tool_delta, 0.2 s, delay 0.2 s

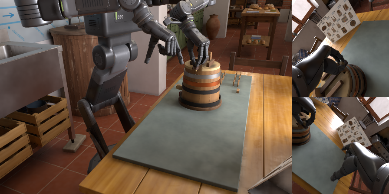R 57 223 794, 1 100 0, 98 -1 -21, 72, tips 15 -12 123, 15 106 124, 6 44 74, -10 40 66, -21 39 60. L 206 286 984, 3 100 0, -65 2 76, 7, tips 15 -35 124, 24 -57 125, 6 -56 124, -10 -43 56, -22 -41 51. Base. Camera 1315, -1 41 91, 100 2 0

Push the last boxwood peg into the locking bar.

R500500500500500500499t500500500i500500500m500500500r500500500l500500500 L500500500500500500509t500506500i500493500m500494500r500500501l501500501 B500500500
